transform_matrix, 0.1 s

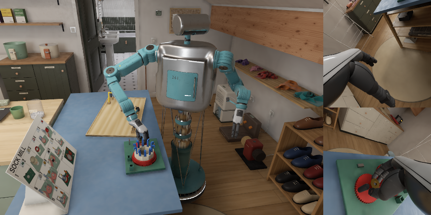R 457 -135 58, 0 -1 -100, 37 93 -1, 23, tips 13 27 124, 24 65 125, 6 65 125. L 191 365 89, -14 -3 -99, -99 -5 14, 96, tips 15 12 123, 21 -106 124, 4 -106 125. Base. Camera 1375 310 794, -84 -30 -45, -34 94 1
right matrix: -0.928 0.373 0.000 0.457 0.373 0.928 -0.010 -0.135 -0.004 -0.009 -1.000 0.058; gripper: 0.023; thumb: 0.013 0.027 0.124; index: 0.024 0.065 0.125; middle: 0.006 0.065 0.125
left matrix: 0.050 -0.988 -0.143 0.191 -0.998 -0.046 -0.034 0.365 0.027 0.144 -0.989 0.089; gripper: 0.096; thumb: 0.015 0.012 0.123; index: 0.021 -0.106 0.124; middle: 0.004 -0.106 0.125
base: 0.000 0.000 0.000

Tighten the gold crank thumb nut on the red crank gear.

right matrix: -0.980 0.200 0.003 0.457 0.200 0.980 -0.006 -0.134 -0.004 -0.005 -1.000 0.058; gripper: 0.026; thumb: 0.014 0.025 0.124; index: 0.024 0.067 0.125; middle: 0.006 0.067 0.125
left matrix: 0.050 -0.988 -0.143 0.192 -0.998 -0.046 -0.033 0.365 0.026 0.144 -0.989 0.090
